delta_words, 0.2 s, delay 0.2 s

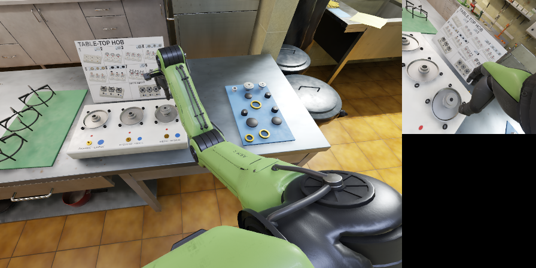R -153 478 562, 0 100 0, -47 0 88, 63, tips 15 8 124, 24 86 126, 6 86 125, -10 40 66. Base. Head -26 54. Camera 672, 0 81 58, 100 0 0

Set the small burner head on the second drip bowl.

R right 1 down 3 away 3 tipaway 0 open 1t500500500i500500500m500500500r500500500 B564495413 E500500
